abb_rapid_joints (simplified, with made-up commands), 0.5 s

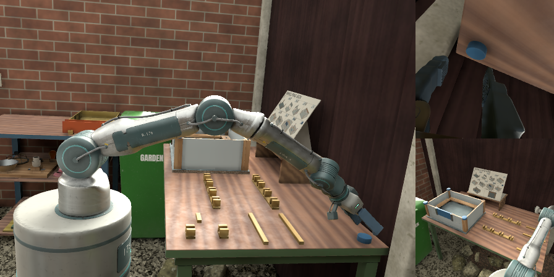R joints -1 64 57 47 23 -61, 919 90 820, 65 30 -70, -41 91 0, 69. Torso joints 81. Base. Camera 422 -987 1312, -2 97 -23, 100 4 7
MoveAbsJ [-1.3,63.6,56.9,47.1,22.6,-61.4], v10, fine, tool0;
g_MoveTo 68.7;
Set_torso [80.7];
Set_base [0.0,0.0,0.0];

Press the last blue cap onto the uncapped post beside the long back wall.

MoveAbsJ [-1.3,68.5,51.9,47.7,22.7,-61.7], v80, fine, tool0;
g_MoveTo 54.7;
